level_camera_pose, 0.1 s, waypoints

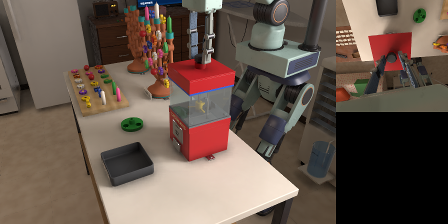R 83 260 766, 0 100 0, -56 0 83, 44. Base. Camera 578, -1 51 86, 100 3 0
R521565441500600500444500583044 B500500500

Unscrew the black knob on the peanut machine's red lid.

R521565441500600499472501596047
